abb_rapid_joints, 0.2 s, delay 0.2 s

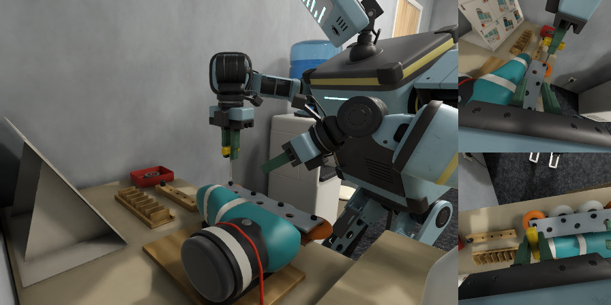R joints 124 8 -88 77 -84 95 -137, 531 10 181, -1 0 -100, -45 89 0, 15. L joints 79 60 -49 129 -103 52 4, 486 143 184, 44 -69 -58, -84 -54 1, 30. Torso joints 392. Base. Camera 770 632 357, -34 -91 -25, -94 35 1
T_ROB_R: MoveAbsJ [124.4,7.6,-87.7,76.8,-84.0,94.9,-137.3], vmax, fine, tool0;
T_ROB_R: g_MoveTo 15.3;
T_ROB_L: MoveAbsJ [79.4,60.1,-48.5,128.9,-103.4,52.1,4.2], vmax, fine, tool0;
T_ROB_L: g_MoveTo 30.0;
Set_torso [392.0];
Set_base [0.0,0.0,0.0];

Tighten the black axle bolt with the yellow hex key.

T_ROB_R: MoveAbsJ [123.5,7.7,-88.1,77.2,-84.7,94.1,-137.1], vmax, fine, tool0;
T_ROB_R: g_MoveTo 0.1;
Set_base [0.0,0.1,0.0];
